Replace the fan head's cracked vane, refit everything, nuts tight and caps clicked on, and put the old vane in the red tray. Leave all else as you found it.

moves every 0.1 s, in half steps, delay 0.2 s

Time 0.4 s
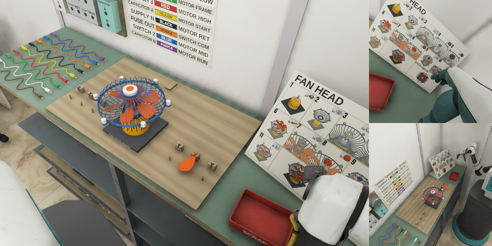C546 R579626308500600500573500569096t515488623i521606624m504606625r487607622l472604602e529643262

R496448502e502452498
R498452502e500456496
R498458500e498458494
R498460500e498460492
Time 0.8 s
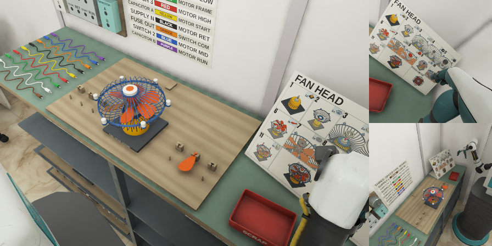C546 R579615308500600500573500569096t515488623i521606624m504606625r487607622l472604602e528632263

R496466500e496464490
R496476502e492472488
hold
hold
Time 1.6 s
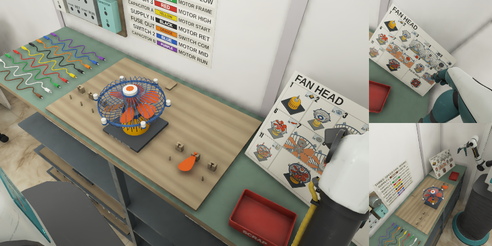C546 R579609308500600500573500569096t515488623i521606624m504606625r487607622l472604602e527624262

B499505501
B499511503
B498517505
B497523506
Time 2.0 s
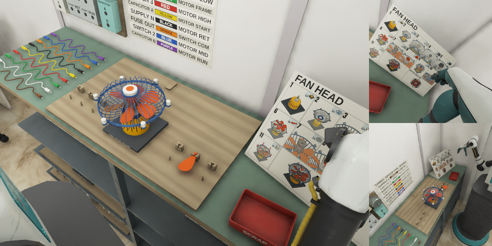C546 R578609310499600500572500569096t515488623i521606624m504606625r487607622l472604602e525624264

B496529507
B496534509
B495539511
B494543512
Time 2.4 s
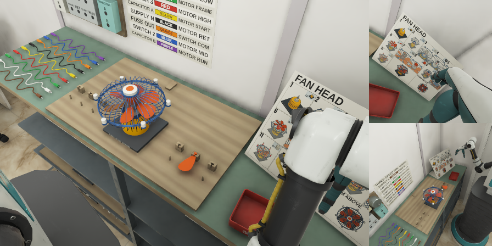C546 R567608321500600500571500571096t515488623i521606624m504606625r487607622l472604602e516624274

B493548512
B493552513
B493555515
B492558516
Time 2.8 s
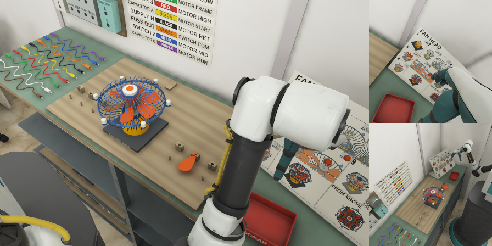C546 R549609339500600500568500573096t515488623i521606624m504606625r487607622l472604602e500624289

B492560516
B492563516
B491564517
B491564517
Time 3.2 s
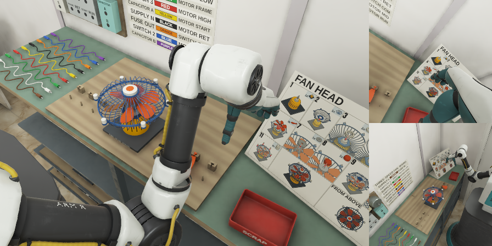C546 R525609361500600500564500576096t515488623i521606624m504606625r487607622l472604602e478624309

B491565517
B491564517
B491563517
B492561517
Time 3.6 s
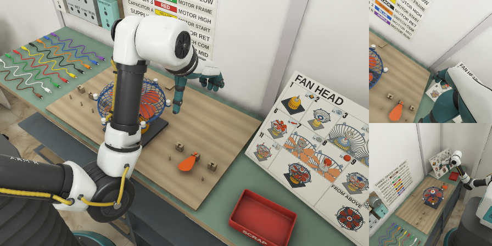C546 R498608383500600500560500580096t515488623i521606624m504606625r487607622l472604602e455624328

B492559516
B492557515
B493554514
B493550513
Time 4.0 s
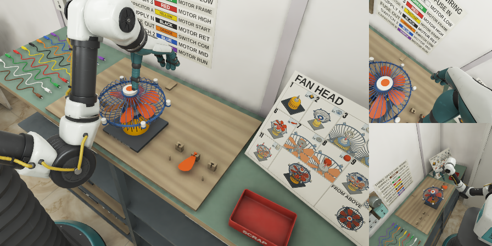C546 R473608402500600500556500583096t515488623i521606624m504606625r487607622l472604602e432624344

B494544512
B495540511
B495536509
B496531508
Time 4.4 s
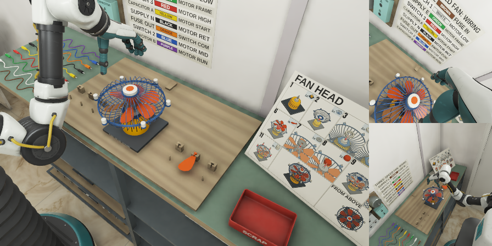C546 R452608416500600500553500585096t515488623i521606624m504606625r487607622l472604602e414624357

B497526507
B498519505
B498513503
B499508502
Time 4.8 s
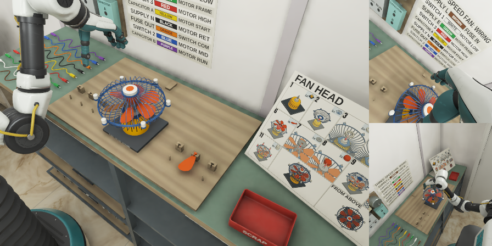C546 R440608423500600500552500586096t515488623i521606624m504606625r487607622l472604602e403624363

hold
hold
hold
hold
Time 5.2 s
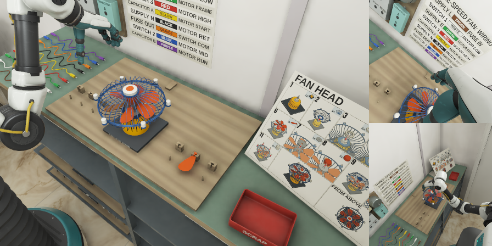C546 R439608424500600500551500586096t515488623i521606624m504606625r487607622l472604602e401624364

hold
hold
hold
hold
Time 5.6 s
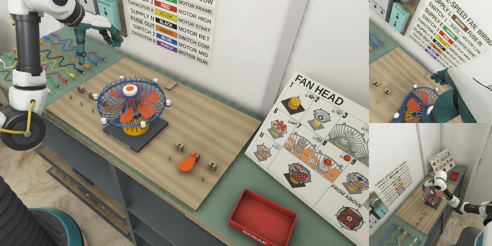C546 R438608424500600500551500586096t515488623i521606624m504606625r487607622l472604602e401624365

hold
hold
R496496500i501500500r500494501l500499500
Ri502500500m501500500r500467498l502482507
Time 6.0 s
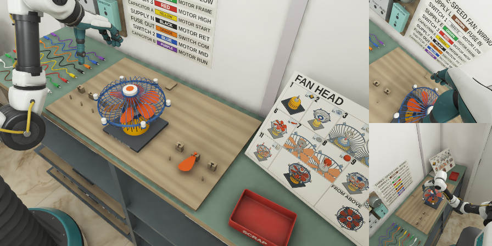C546 R439608424500600500551500586096t515488623i521606624m504606625r487607622l472604602e401624365

Rm502500500r502438474l505451500
Ri502500500m502500500r502444453l507437475
Rr503468451l505455455
Rl503483458
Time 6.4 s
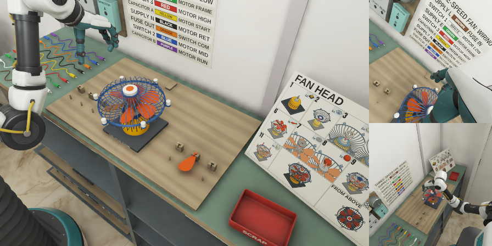C546 R438608424500600500551500586096t515488623i523605624m506606625r489547598l476556603e401624365

Rr500499490l500499479
Rl501500496
R500500496500502500500t500510501i500486501m500489500r500501496l501501497
R506504490500508500500t500512501i500485501m500488500
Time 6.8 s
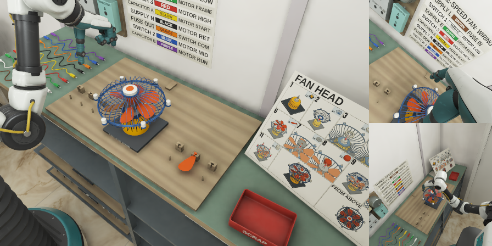C546 R438608424500600500551500586096t515488623i524605624m506606625r490540570l478538562e401624365

R514508482500512500500t500513501i500487500m500488500l500501498
R518510478500516500500t500512500i500489500m500488500
R520512476500516498500t500513500i500488500m500488500
R520514474500516498500t500512500i500488500m500488500
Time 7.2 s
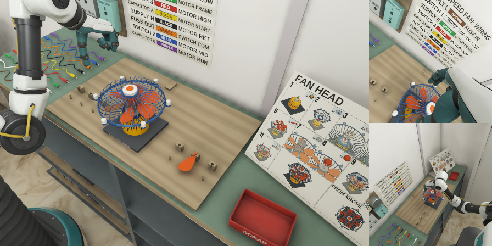C546 R442611421499600500558500581073t515502624i524588625m506592625r490540566l479539560e403624360

R522512474500518500500t500512500i500488500m500488500
R522514474500518500500t500511500i500488500m500488500
R522514474500518500500t500510500i500495500m500488500
R520514474500518500500t500509500i500494500m500495500
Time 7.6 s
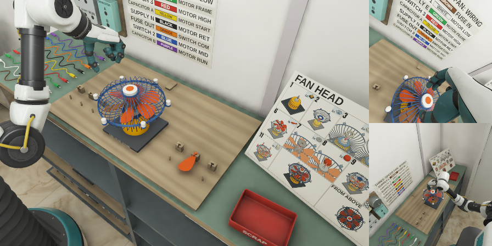C546 R446614416500600500567500574046t515515624i524575626m506578625r490540566l479539560e405625353

R520512476500518500500t500503500m500495500
R522514474498518498500t500503500m500497500
R522514474498518498500t500503499i500498499m500497499
R520514474500518500500t501513497i499494498m500493498r500500498l500500498
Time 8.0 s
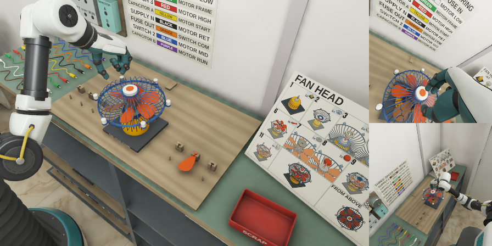C546 R453618410500600500578500563028t515524624i524567626m506568626r490540566l479539560e408624343

R520514474500518500500t500503500i500499500m500498500r501500500l501500500
R520514474500518498500t501508498i499496499m500496499r500500498l500500499
R520514474500518498500t499494501i500504501m500503501r500500501l500500501
R520514474498518500500
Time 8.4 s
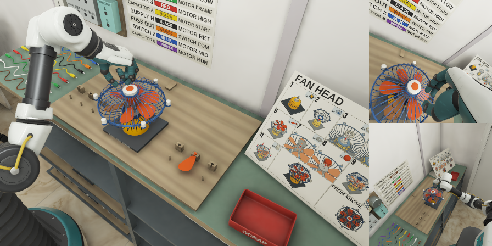C546 R457621405500600500584500554017t515531623i523564625m506564625r490540565l479539559e409623336

R522516474498518500500
R522514474500516498500t500498501
R520516474500516498500
R520516474500518500500
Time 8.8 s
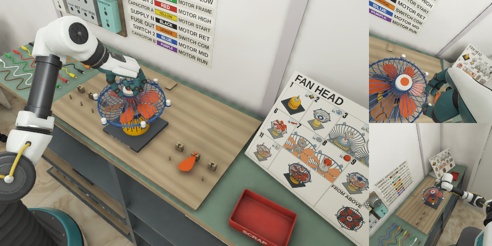C546 R463626398500600499591500541025t515527624i523567625m506566625r490540566l478539559e411620327

R518518474500518500500
R518518474500518500500
R516518476500518500500
R514518478500516500500
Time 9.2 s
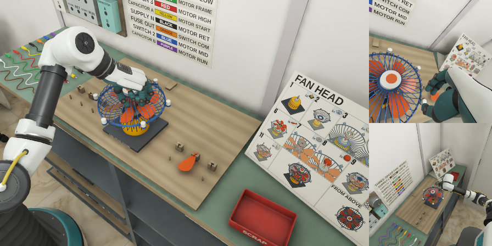C546 R468630392500600499596500528025t515527624i523567625m506567625r490540566l478539559e412618321

R510516482502514498500
R508514486502512498500
R504510492500508500500
hold
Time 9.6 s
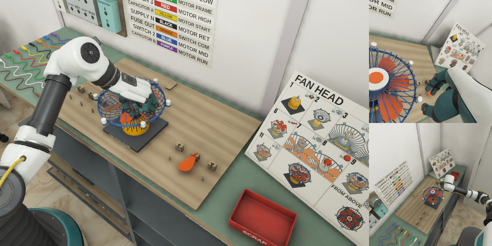C546 R471634388500600500598499517025t515527624i523567625m506567625r490540566l478539559e412617316

hold
hold
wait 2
R496494502
hold
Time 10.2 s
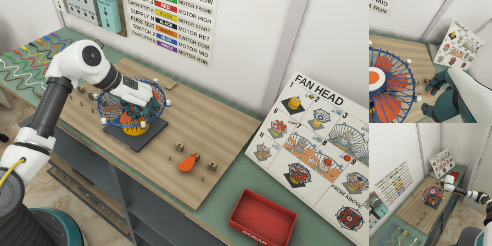C546 R471635388500600500599500516025t515527624i523567625m506567625r490540566l478539559e412617317

hold
hold
R498518506t500502500m500499500
R500538508t501509498i500496499m500496499r500500499l501500499
R500546508t500504499i500498499m500498499r500500499l501500500
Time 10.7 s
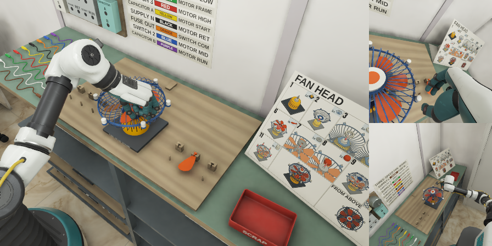C546 R471635388500600500599500516025t515527624i523567625m506567625r490540566l478539559e411618318

R500540508t501510497i500495499m500496498r500500498l501500498
R500524506t499500500i500501500m501500500r500500501l500500501
Rt500506499i500498500m500497500r500500499l500500499
Rt499493502i500502501m500502502r500500501l500500501
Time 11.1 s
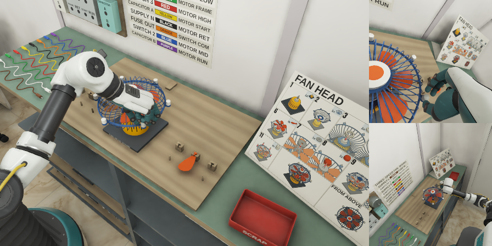C546 R471645389500600500599500516013t516535623i523563624m506563624r490540565l479539558e406624321

Ri500498501m500497501
Ri500498501m500497501
Ri500496500m500495500
Ri500495500m500495500
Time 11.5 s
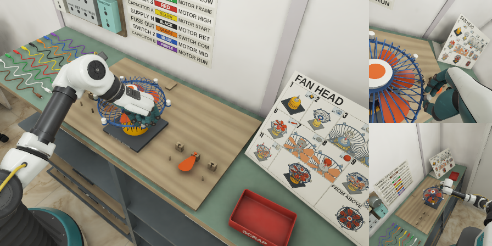C546 R471645389500600500599500516018t515530624i523564625m506562625r490540566l479539559e406624321

Rt501500500i500495500m500495500
Ri500495500m500495500
Ri500494500m500500499
Rt500503499i500498499m500498498
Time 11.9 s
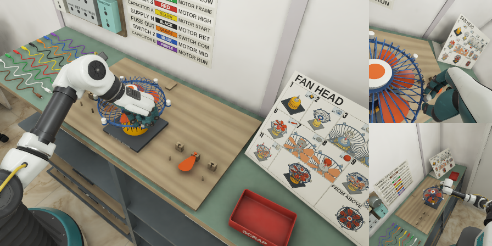C546 R471645389500600500599500516014t515529624i524558626m506557626r490540566l479539559e406624321

Rt501510498i499497498m500496498r500500499l500500499
Rt501516496i499494497m499492497r500500497l500500497
Rt501516495i499493497m499492496l501500497
Rm499492496r500500497
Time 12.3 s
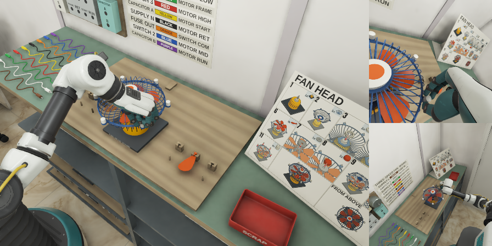C546 R471645389500600500599500516008t516533624i523555625m506555625r490540565l479539559e406624321

Rt501515495i498492497m500491496r500500497l501501498
R498494500t501515495l500500498
R498490502t501516495r500500497l500500498
R498490502r500500497l500500498
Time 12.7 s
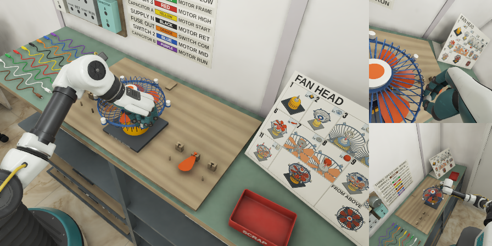C546 R471645389500600500599500516005t516534624i524554625m506554625r490540561l479540555e406624320

R498488502t500517494i498492497m499490495l500501498
R498486500r500501498l500501498
R498486500r500501498l500501498
R496488500
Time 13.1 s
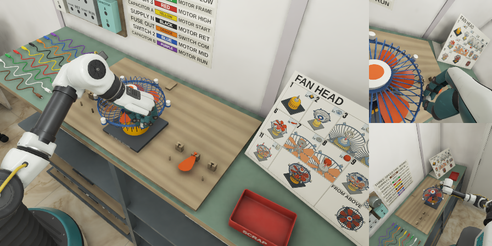C546 R471644389500600500599500516005t516534624i524554625m506554625r490540558l478541553e407623320

hold
R498498502r499501499l500501499
hold
R498496500
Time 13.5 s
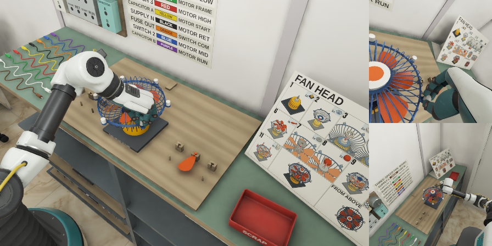C546 R471643389500600500599500516005t516534624i523554625m506554625r490541557l478541551e407623320

R498484496500496500500t500513496i499494498m499492496r500502499
R498476488498490502500t500512496i499495498
R500492472496480502500t499511496
R503514460496474502500t499509497m500493496
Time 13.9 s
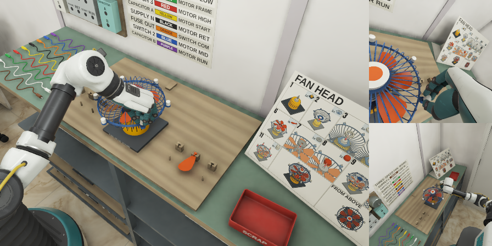C546 R471640388500600499598501519005t516534624i524554625m505554625r490543556l478542551e410619317

R501544460498472502500i498496498m500494497
R499574466500470500500
R501592470502470500500
R505596470504474500500
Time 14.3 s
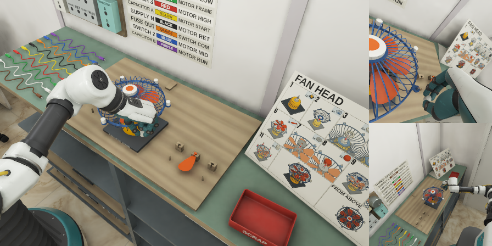C546 R472650379499600497592502539005t515534624i523554625m505554625r490543555l478542551e415600297

R504590474506478500500t499509498i500496499
R502578478504482500500
R500560486502488498500
R500544496t500509497
